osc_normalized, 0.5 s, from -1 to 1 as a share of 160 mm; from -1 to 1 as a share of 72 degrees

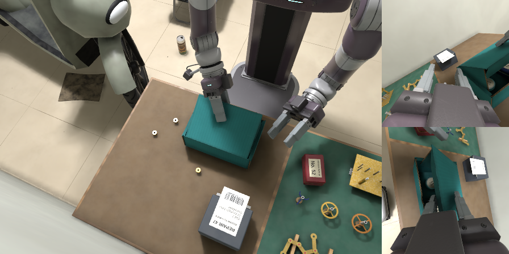R 497 -11 125, 51 46 -73, 82 0 57, 44. L 520 165 152, 93 -34 -17, -38 -76 -54, 52. Base. Camera 879 135 926, -35 -25 -91, -41 91 -9

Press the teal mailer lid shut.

[-0.041, 0.009, -0.016, 0.001, 0.215, 0.004, -0.28, 0.527, -0.048, -0.146, 0.354, -0.056, -0.258, -0.11, 0.000, 0.000, 0.000]
